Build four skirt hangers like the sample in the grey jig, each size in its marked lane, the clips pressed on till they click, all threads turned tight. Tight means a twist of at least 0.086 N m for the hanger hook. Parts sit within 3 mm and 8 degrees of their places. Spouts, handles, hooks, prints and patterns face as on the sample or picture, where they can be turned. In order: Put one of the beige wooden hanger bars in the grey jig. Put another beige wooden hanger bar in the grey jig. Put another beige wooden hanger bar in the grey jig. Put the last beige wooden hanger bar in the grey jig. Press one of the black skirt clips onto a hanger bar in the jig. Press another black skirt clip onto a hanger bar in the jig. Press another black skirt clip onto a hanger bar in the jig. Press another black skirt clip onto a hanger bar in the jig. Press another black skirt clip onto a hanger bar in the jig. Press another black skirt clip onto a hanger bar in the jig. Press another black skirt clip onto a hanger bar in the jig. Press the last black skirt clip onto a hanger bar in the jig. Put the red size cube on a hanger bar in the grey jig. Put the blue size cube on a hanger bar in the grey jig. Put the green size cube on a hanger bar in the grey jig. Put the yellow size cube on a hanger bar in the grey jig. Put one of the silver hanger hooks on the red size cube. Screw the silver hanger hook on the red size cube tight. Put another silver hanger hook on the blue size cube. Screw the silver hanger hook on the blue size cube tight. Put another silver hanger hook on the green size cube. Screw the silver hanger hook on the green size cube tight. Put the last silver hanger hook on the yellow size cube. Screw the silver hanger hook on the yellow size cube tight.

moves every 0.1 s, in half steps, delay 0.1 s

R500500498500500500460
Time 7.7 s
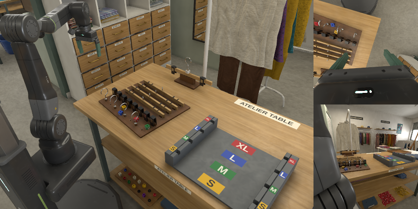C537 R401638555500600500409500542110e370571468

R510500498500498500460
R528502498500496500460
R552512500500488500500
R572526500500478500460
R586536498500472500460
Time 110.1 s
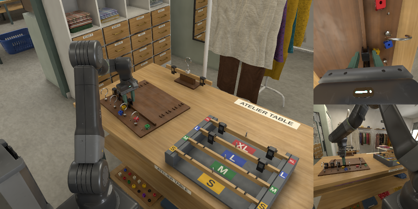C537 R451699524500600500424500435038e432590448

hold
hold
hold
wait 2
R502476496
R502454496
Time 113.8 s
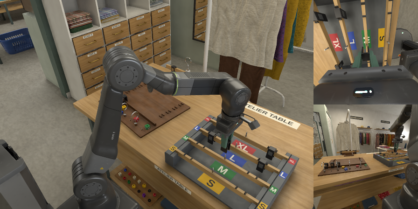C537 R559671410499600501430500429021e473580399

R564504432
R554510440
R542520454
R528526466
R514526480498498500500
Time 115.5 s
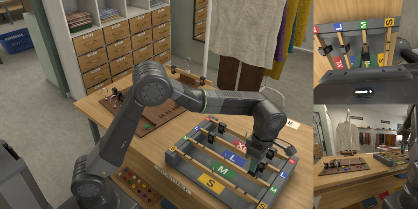C537 R578678390500600500431500427021e491589394

R500520502500500498500
R500528502
R498530500
R498532500
R496532500
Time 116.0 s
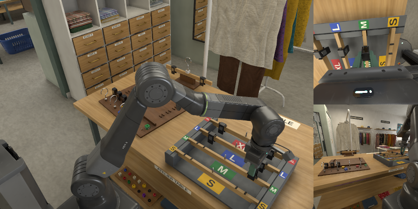C537 R578685390500600500431500427021e492590394

R496530500
R498528500
R498524500
R498520500
R498520500
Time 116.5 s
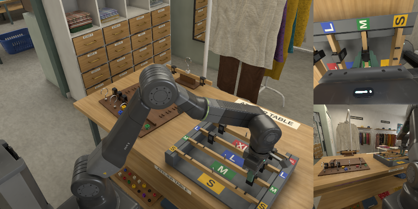C537 R578693390501600500431500427021e495592395

R498528500
R496530500
hold
hold
R498514500
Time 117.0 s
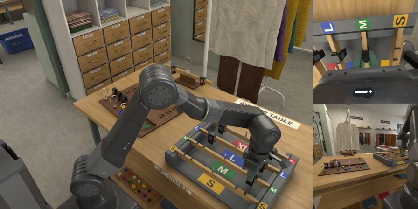C537 R578693390501600500431501427021e496592395

R498502500500500502517
R498500500
hold
hold
R496496500
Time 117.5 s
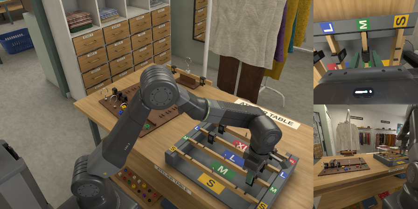C537 R578693390500600500431500427038e496592395

hold
hold
hold
R498478500
R496456502
R488446510
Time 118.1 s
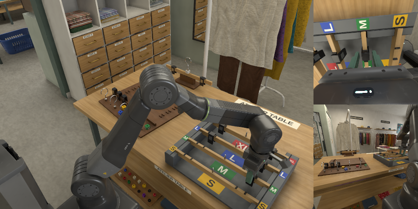C537 R578690390500600500431500427038e494591394

R476446524
R454456546500502500500
R436470566
R426484576500502500500
R424494576
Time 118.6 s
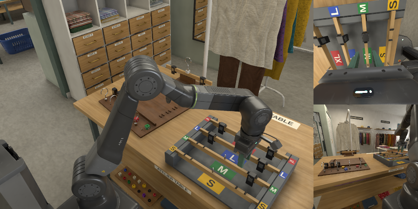C537 R569679400500600500431500428038e483584397

R424500576
R424500578500502500500
R424500578
R424500576502502500500
R424500576
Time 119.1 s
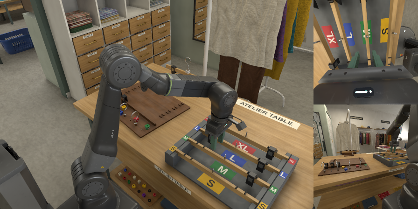C537 R548679422501600500430500429038e468578403

R424500578
R424500578500502500500
R424500576
R426500576
R426500578502502502500
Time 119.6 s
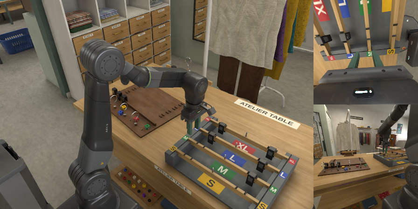C537 R525679446501600500428501430038e454575407

R426502578
R426500576
R426500576500502500500
R426500576
R426500578
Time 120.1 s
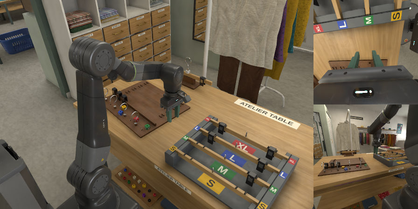C537 R507680465501600500427500431038e448575411

R426500578
R426502576502502502500
R426502576
R426500576502502500500
R426500576
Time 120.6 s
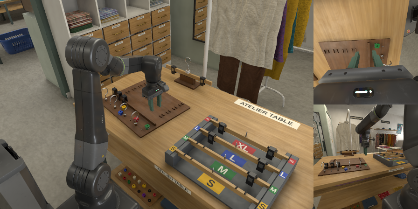C537 R486680487500600500426500432038e443576419

R426500576
R426502576500502502500
R428502576
R428500576
R426500574502502500500
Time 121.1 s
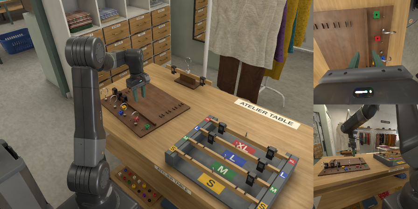C537 R466681509501600500425500433038e437581431

R428504572
R434508566
R444514558
R456520546
R468524532500502500500
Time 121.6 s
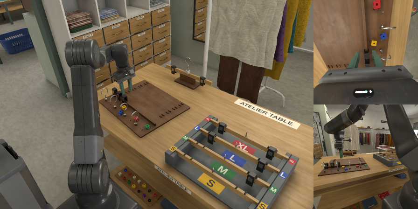C537 R447683529501600500425501434038e430588445

R482524518
R492520506
R498510500502500502500
hold
hold
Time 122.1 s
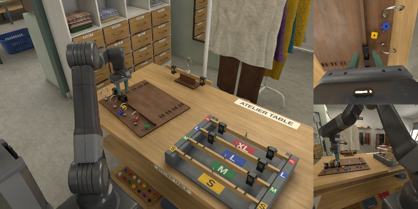C537 R442689534500600500424500435038e428592451

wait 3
R502498496
R504498496
R502498496
hold
hold
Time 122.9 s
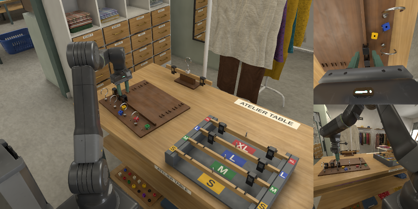C537 R442689534500600500424500435038e428592450

R500512498
R500526498
R500532498
R500528498
R500524498
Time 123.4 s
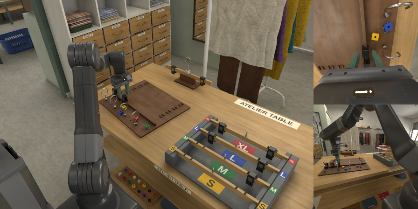C537 R442695534500600500424500435038e428593452

R500520496
R500510498
hold
hold
R500498496500500500462
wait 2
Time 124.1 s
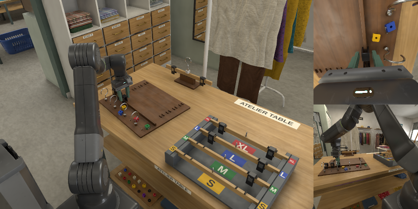C537 R442699534500600500424500435038e428595454

hold
hold
hold
hold
hold
R500480498
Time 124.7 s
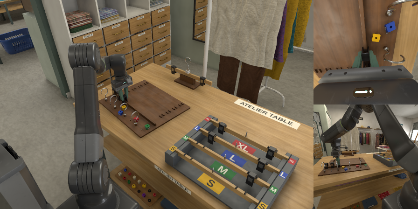C537 R442699534500600500424500435021e428595454

R502464496
R512462486
R524468472
R544472450
R562478432500498500500
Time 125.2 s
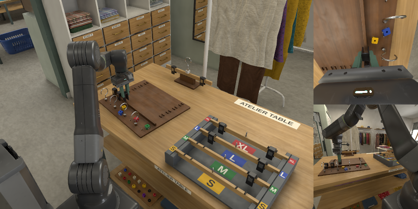C537 R446691530500600500424500435021e430591449

R570482422
R572484418500498498500
R572484418500498498500
R572484418498498500500
R572484418498498500500
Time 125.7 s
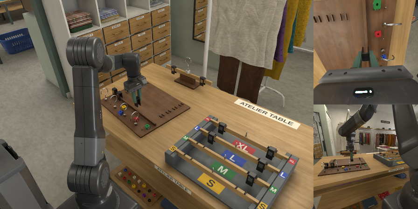C537 R465686508500600501425501433021e437582434

R572486418500498500500
R572486418500496500500
R572486420
R572486420
R572484418500498498500
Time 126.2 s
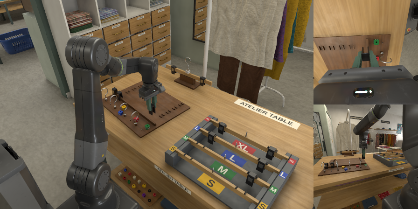C537 R486683486500600500427500432021e443577420

R572484420
R572486420498498498500
R572486420498498500500
R572486420500498500500
R572486420500496498500
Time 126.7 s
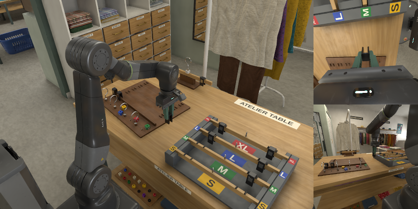C537 R506679464500600501428500430021e447574409

R572486420
R572486420
R570488422498498500500
R564490428
R558494436
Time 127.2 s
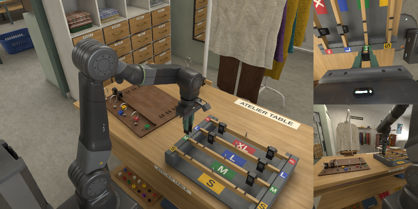C537 R526675441500600500430500428021e452574404

R548502448500498498500
R536508458
R524512474
R512514486
R504510494
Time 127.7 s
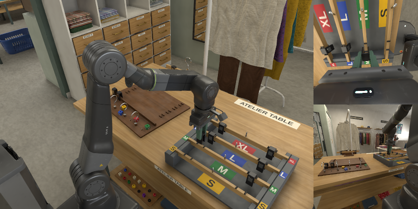C537 R537677430500600500431501428021e459575402

hold
hold
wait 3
R496498502
hold
hold
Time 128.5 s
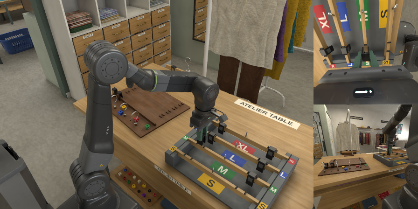C537 R537678430501600500431501428021e460575402

R498500500
hold
R498500500
R498508500
R498520500500498500500
R498528500
R498530500
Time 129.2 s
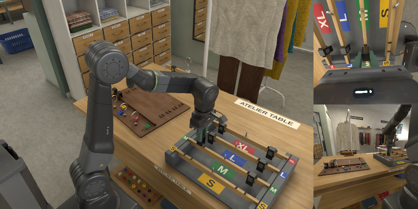C537 R537681430500600500431501427021e461576403

R498532500
R498532500
R498530500
R498528498
R498524498
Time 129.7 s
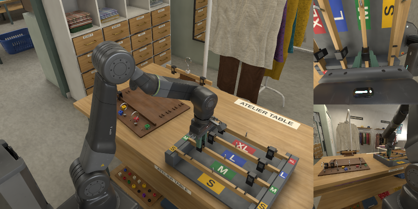C537 R536690430500600500431500427021e465578406

R498520500
R498518500
R498524500
R498524500
R498524500
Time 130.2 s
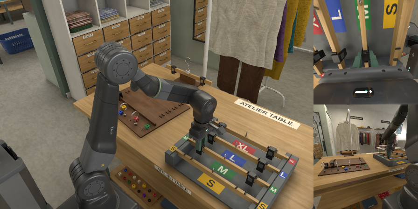C537 R536693430501600501432501427021e466578407

hold
hold
R498512500
R498502500498500502517
R498500500
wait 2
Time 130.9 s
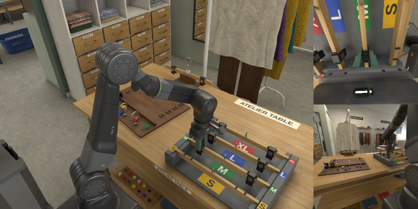C537 R536693430500600500431500427021e466578407

hold
hold
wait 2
R498478500
R498460502
R486454512
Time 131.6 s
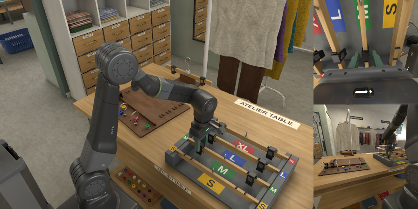C537 R537691430500600500431500427038e466578406

R474458526500502500500
R454468550
R436480568500502500500
R426490578
R424496580
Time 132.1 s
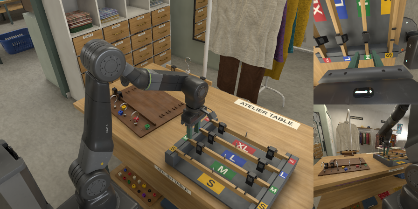C537 R527682441500600500431500428038e456575405

R426500580502502500500
R426500580
R426500580500502502500
R426500580500502502500
R426500582502502500500
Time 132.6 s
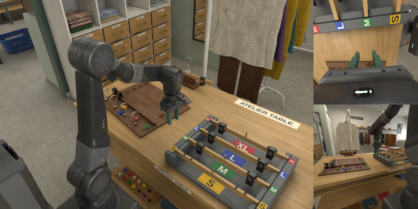C537 R506681463500600499429500429038e448574410

R426498580502502500500
R426498580
R426500580500502502500
R426500580500504502500
R428500580
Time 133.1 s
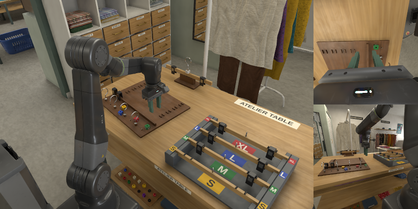C537 R486681486500600499428500430038e443576419

R428500580502502500500
R426500578
R426498578
R428498580502502502500
R428500580
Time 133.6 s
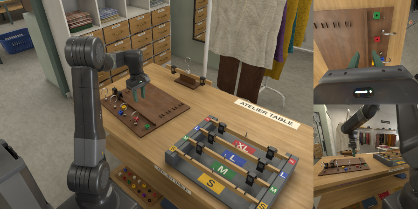C537 R465681509501600500427500432038e437581431

R428500578500502500500
R426500578500502500500
R428500576
R436506570502502502500
R444512560
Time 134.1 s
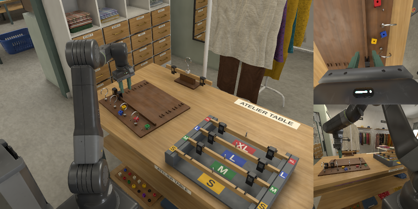C537 R445682531501600499426500433038e430589447

R454518546502502500500
R466524534
R482524520
R494520508
R498510500
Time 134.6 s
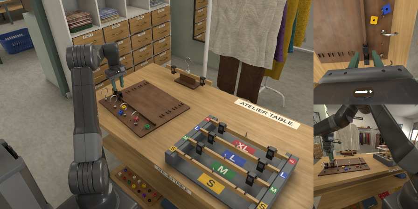C537 R434688544501600500425500434038e425597457

hold
hold
R500498498
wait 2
R502498496
hold
R502498496
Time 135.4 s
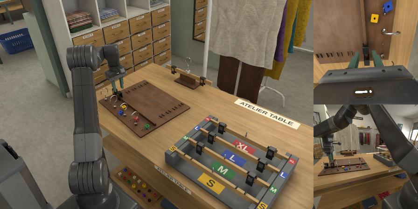C537 R434689544500600500425500434038e424598457

hold
hold
hold
R500510496500502500500
R500524496
R500532498
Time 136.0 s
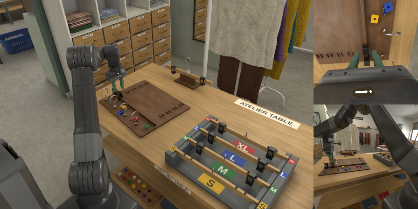C537 R434690544500600500424500435038e424598457

R500530498
R500524498
R500518498
R500510498
hold
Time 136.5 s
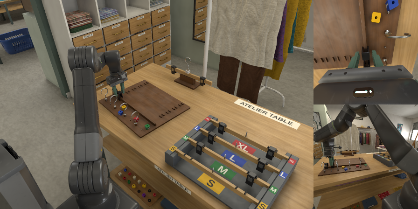C537 R434698544500600500424500435038e424600460

hold
R500498498500500500462
hold
hold
hold
hold
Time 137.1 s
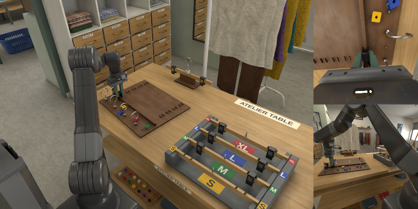C537 R434699544500600500424500435022e424601460

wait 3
R500476496
R502454494
R510436484
R524430468
R542440444
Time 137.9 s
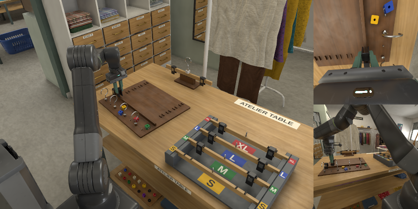C537 R435690543500600500424500435021e425597457

R556458424498498500500
R562474416
R566486414500498500500
R566492412
R566492410
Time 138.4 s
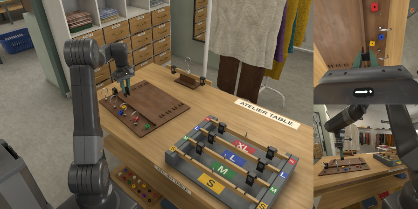C537 R450680523500600500425500434021e432585440

R566492412498498500500
R566492412
R566492412
R566492412500498498500
R566492412
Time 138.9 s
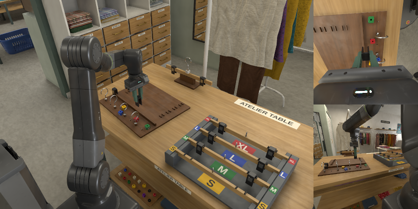C537 R468678499499600500426499433021e438577423

R566492412
R566492412500498500500
R566492414
R566492414
R566492414
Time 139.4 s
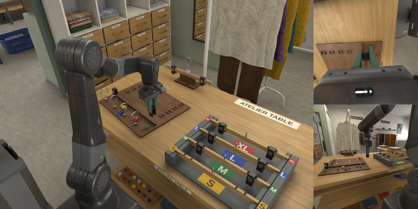C537 R488676472500600501427500432021e441572406

R566492412498498498500
R566494412
R566494414
R566492414500498500500
R568492414
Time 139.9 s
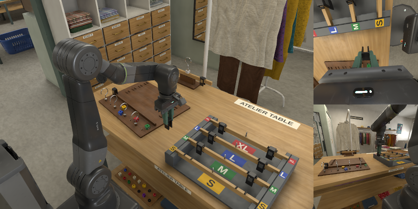C537 R505675450500600500427500431021e442571399

R568492414
R568494414498498498500
R566494414
R566494414
R568492414498498500500
